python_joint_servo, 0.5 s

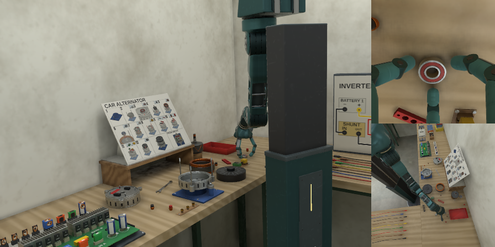R joints 32 17 75 19 -56 149, 485 -216 20, -1 0 -100, -99 12 0, 55, tips 0 -36 152, 31 18 152, -31 18 153. Torso joints 810. Base. Camera -1051 967 552, 86 -47 -18, -49 -87 -6
arm.servo_j([0.555, 0.292, 1.310, 0.331, -0.983, 2.606])
arm.gripper.move(0.055)
arm.move_thumb(0.000, -0.036, 0.152)
arm.move_index(0.031, 0.018, 0.152)
arm.move_middle(-0.031, 0.018, 0.153)
torso.move(0.810)
base.move(0.000, 0.000, 0.000)

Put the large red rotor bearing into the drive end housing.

arm.servo_j([0.555, 0.294, 1.293, 0.335, -0.968, 2.599])
arm.gripper.move(0.056)
arm.move_middle(-0.031, 0.019, 0.153)
base.move(0.000, 0.000, 0.001)
